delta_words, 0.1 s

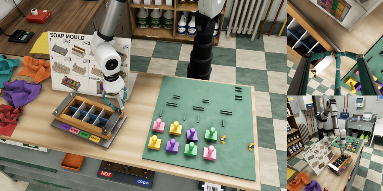R -162 833 628, 0 100 -1, 99 0 -15, 17, tips 0 -20 200, 11 6 198, 1 13 195. Base. Camera 914, -5 76 64, 100 6 0

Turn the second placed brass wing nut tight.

R right 2 down 2 away 4 cw 2 close 15t500507498i499500499m488493502 B500500500
